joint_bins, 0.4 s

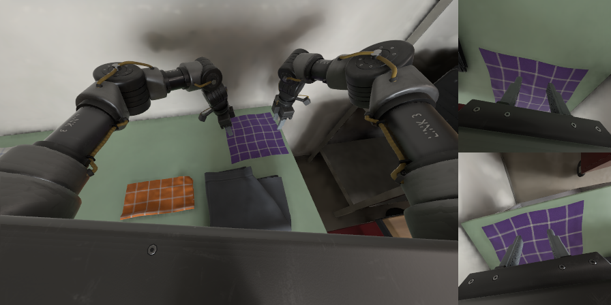R joints 92 8 -126 52 -61 23 38, 655 -200 882, 1 0 -100, -98 -20 -1, 50. L joints 82 7 -97 64 -65 2 69, 606 27 882, 6 -26 -96, 98 20 0, 50. Torso joints 771. Base. Head 3 58. Camera 113 4 1453, 53 3 -85, 5 -100 0

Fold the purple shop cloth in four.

129 130 130 134 128 125 130 116 128 129 129 132 128 126 130 116 128 128 128 128 128 128
